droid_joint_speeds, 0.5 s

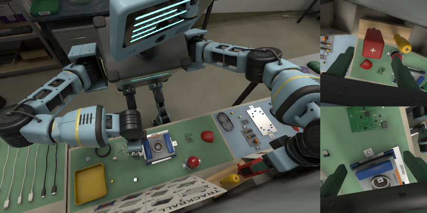R joints 142 36 -100 120 -76 84 3, 423 -126 89, 0 -1 -100, -98 18 0, 106. L joints 150 22 -101 48 110 -105 30, 646 241 256, 0 -1 -100, 6 -100 1, 70. Torso joints 302. Base. Camera 639 -105 727, -50 17 -85, 29 96 3

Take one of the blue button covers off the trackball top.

[-0.05, -0.29, 0.04, -0.24, 0.00, 0.00, -0.23, 0.04, 0.00, 0.00, 0.00, 0.01, 0.00, 0.00, 0.00, 0.36, 0.001, 0.000, 0.000, 0.000]
